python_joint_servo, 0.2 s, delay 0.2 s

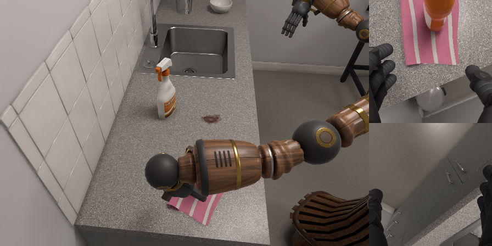R joints 53 0 61 0 -114 -90, 699 -237 166, 0 0 -100, 0 100 0, 126, tips 0 -75 145, 23 74 147, 0 74 147, -23 74 147. L joints 22 73 30 83 -102 -36, 340 786 158, 15 -40 -90, -95 -31 -2, 94, tips 0 57 145, 23 -55 147, 0 -55 147, -23 -55 147. Torso joints 878. Camera 8 1060 878, 54 -44 -72, -63 -78 0
right.servo_j([0.922, 0.000, 1.071, 0.000, -1.993, -1.571])
right.gripper.move(0.126)
right.move_thumb(0.000, -0.075, 0.145)
right.move_index(0.023, 0.074, 0.147)
right.move_middle(0.000, 0.074, 0.147)
right.move_ring(-0.023, 0.074, 0.147)
left.servo_j([0.389, 1.280, 0.523, 1.454, -1.786, -0.635])
left.gripper.move(0.094)
left.move_thumb(0.000, 0.057, 0.145)
left.move_index(0.023, -0.055, 0.147)
left.move_middle(0.000, -0.055, 0.147)
left.move_ring(-0.023, -0.055, 0.147)
torso.move(0.878)

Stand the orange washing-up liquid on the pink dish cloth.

right.servo_j([0.923, 0.000, 1.069, -0.001, -1.992, -1.571])
left.servo_j([0.553, 1.266, 0.547, 1.158, -1.802, -0.699])
left.gripper.move(0.095)
left.move_index(0.023, -0.056, 0.147)
left.move_ring(-0.023, -0.056, 0.147)
